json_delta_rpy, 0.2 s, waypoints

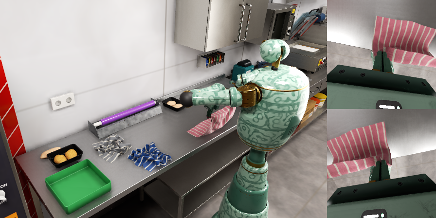R 329 -133 192, 22 0 -98, 0 -100 0, 3. L 331 133 193, 21 0 -98, 0 -100 1, 2. Base. Camera -636 1445 1105, 64 -59 -48, -67 -74 3

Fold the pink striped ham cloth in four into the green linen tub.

{"right": {"position": {"x": -1.6, "y": 1.5, "z": -9.2}, "rotation": {"roll": 0.0, "pitch": 2.9, "yaw": 0.0}, "grip": 0.01}, "left": {"position": {"x": -1.7, "y": 1.6, "z": -10.3}, "rotation": {"roll": -0.3, "pitch": 2.5, "yaw": 0.0}, "grip": 0.00}}
